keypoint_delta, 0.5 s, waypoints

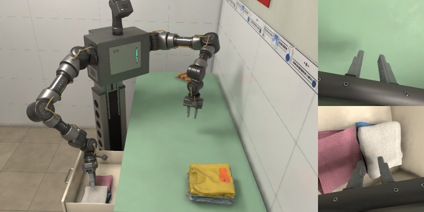R -314 1143 1032, 17 83 -53, 0 -54 -84, 30. L 229 931 1392, 0 100 0, -95 0 30, 32. Base. Camera 1838, 2 53 85, 100 -3 0

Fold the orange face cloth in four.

R512441477483517561483535539 L500500500 B500500499
